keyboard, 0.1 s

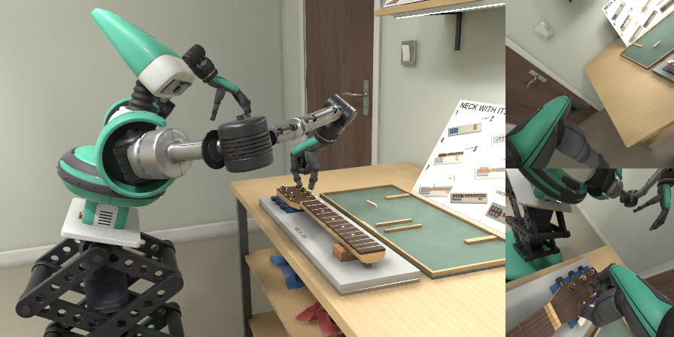R 122 345 1177, 1 100 0, -66 1 75, 12, tips 15 28 124, 15 66 125, 6 43 74, -10 41 66, -21 39 60. L -82 208 1537, 0 100 0, -97 0 -26, 96, tips 15 12 123, 21 -106 124, 4 -106 125, -13 -107 122, -28 -104 102. Base. Camera 432, -1 25 97, 100 5 0

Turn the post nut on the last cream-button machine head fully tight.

R> d1 q11 x1
